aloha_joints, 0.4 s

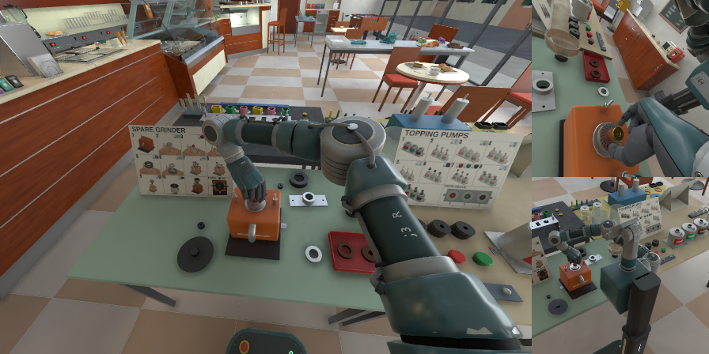R joints 95 -5 -104 64 113 -115 -160, 481 79 188, 0 -1 -100, -65 -76 1, 22, tips 15 21 124, 15 73 125, 7 43 74, -10 40 66, -22 39 59. Torso joints 692. Base. Head 6 46. Camera 135 8 634, 69 7 -72, 10 -99 0
[1.664, -0.094, -1.814, 1.118, 1.968, -2.008, -2.798, 0.23, 0.015, 0.021, 0.124, 0.015, 0.073, 0.125, 0.007, 0.043, 0.074, -0.010, 0.040, 0.066, -0.022, 0.039, 0.059, 0.692, 0.000, 0.000, 0.000, 0.100, 0.801]

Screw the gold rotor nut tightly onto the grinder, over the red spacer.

[1.662, -0.089, -1.813, 1.126, 1.968, -2.005, -2.795, 0.06, 0.015, 0.033, 0.124, 0.015, 0.062, 0.125, 0.007, 0.044, 0.074, -0.010, 0.040, 0.066, -0.021, 0.039, 0.059, 0.692, 0.000, 0.000, 0.000, 0.100, 0.801]
